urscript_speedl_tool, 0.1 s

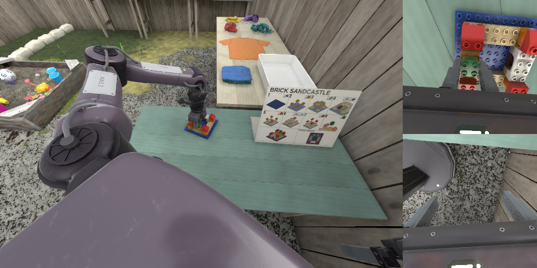R 372 376 -38, 0 100 0, 100 0 10, 110. L -21 596 476, 0 100 0, 44 0 90, 30. Base. Head 39 55. Camera 661, 0 82 57, 100 0 0

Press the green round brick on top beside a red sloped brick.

speedl(in_tool([0.000, 0.000, 0.000, 0.00, 0.00, 0.00]), a=5) # right
rq_move(0) # right
speedl(in_tool([0.000, 0.000, 0.000, 0.00, 0.00, 0.00]), a=5) # left
rq_move(94) # left
set_base([0.000, 0.000, 0.00])
set_head([0.00, 0.00])
